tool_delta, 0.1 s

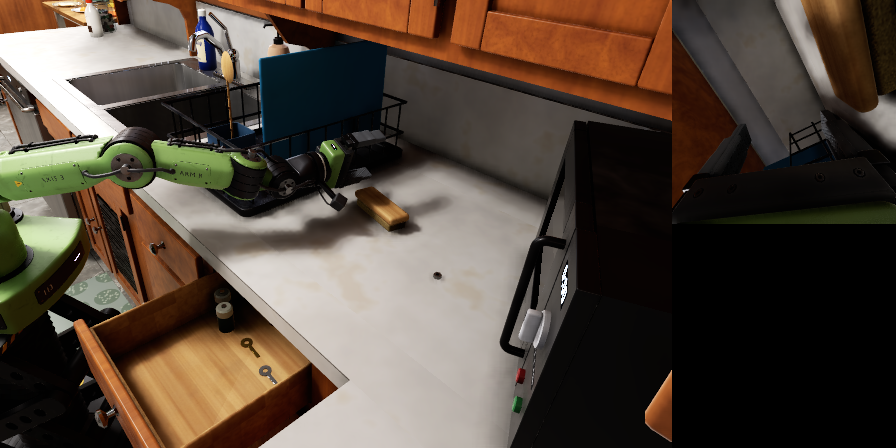R 88 422 914, 83 3 56, -20 95 25, 94. Camera 1438, 2 55 84, 100 -3 0

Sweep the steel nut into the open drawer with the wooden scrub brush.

R500520510502498499500
